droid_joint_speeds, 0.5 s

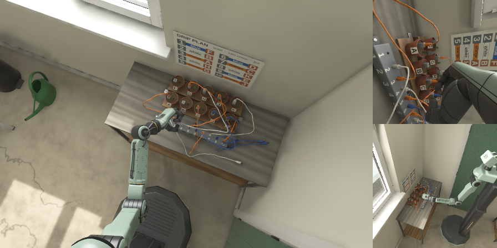R joints -19 9 90 -49 -65 4, 649 17 155, 14 -70 -70, 99 14 5, 13, tips 23 34 129, 23 79 131, 7 53 90, -13 49 80. Torso joints 750. Base. Camera 337 -150 1519, 22 10 -97, 38 -93 0

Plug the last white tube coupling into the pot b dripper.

[-0.06, -0.18, 0.22, -0.30, -0.24, 0.56, 0.89, 0.000, 0.000, 0.000, 0.000, 0.000, 0.000, 0.000, 0.000, 0.000, 0.000, 0.000, 0.000, 0.000, 0.000, 0.000, 0.000]
